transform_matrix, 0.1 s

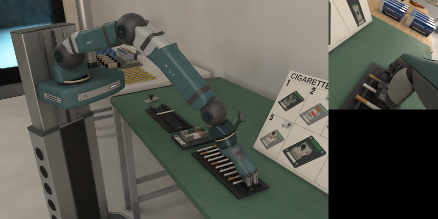R 759 74 15, -7 36 -93, 87 -43 -23, 0, tips 18 38 106, 19 54 108, 7 44 74. Base. Camera 1107 -672 590, -61 69 -38, 76 64 -6
matrix: 0.485 0.872 -0.069 0.759 0.827 -0.432 0.360 0.074 0.284 -0.232 -0.930 0.015; gripper: 0.000; thumb: 0.018 0.038 0.106; index: 0.019 0.054 0.108; middle: 0.007 0.044 0.074
base: 0.000 0.000 0.000

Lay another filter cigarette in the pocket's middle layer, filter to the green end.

matrix: 0.486 0.871 -0.069 0.758 0.827 -0.433 0.358 0.074 0.282 -0.231 -0.931 0.015; thumb: 0.017 0.037 0.105; index: 0.019 0.052 0.106; middle: 0.007 0.044 0.071
